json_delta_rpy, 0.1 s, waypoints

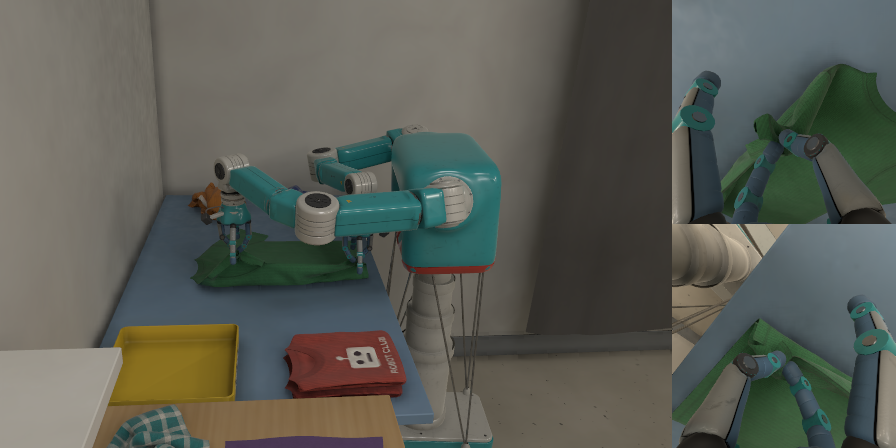R 245 103 70, 0 0 -100, 100 9 0, 0, tips 0 -7 123, 75 0 122, 0 7 124, -75 0 122. L 565 189 128, -1 0 -100, 100 8 -1, 0, tips 0 3 123, 75 0 122, 0 -10 124, -76 0 122. Base. Camera 334 1588 786, -2 -92 -38, -100 0 4

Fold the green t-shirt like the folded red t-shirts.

{"right": {"position": {"x": -0.7, "y": -3.3, "z": -1.3}, "thumb": {"thumb_x": 0.0, "thumb_y": 27.0, "thumb_z": -21.5}, "index": {"index_x": 0.5, "index_y": 0.0, "index_z": -0.2}, "middle": {"middle_x": 0.0, "middle_y": -36.7, "middle_z": -34.6}, "ring": {"ring_x": -0.5, "ring_y": 0.0, "ring_z": -0.2}}, "left": {"position": {"x": 1.6, "y": -14.5, "z": 4.8}, "rotation": {"roll": 0.0, "pitch": 0.0, "yaw": -0.3}, "thumb": {"thumb_x": 0.0, "thumb_y": -27.6, "thumb_z": -22.8}, "index": {"index_x": 0.8, "index_y": 0.0, "index_z": -0.1}, "middle": {"middle_x": 0.0, "middle_y": 37.8, "middle_z": -33.9}, "ring": {"ring_x": -0.6, "ring_y": 0.0, "ring_z": -0.3}}, "base": {"forward": 0.4, "left": 0.0, "turn_left": 0.0}}
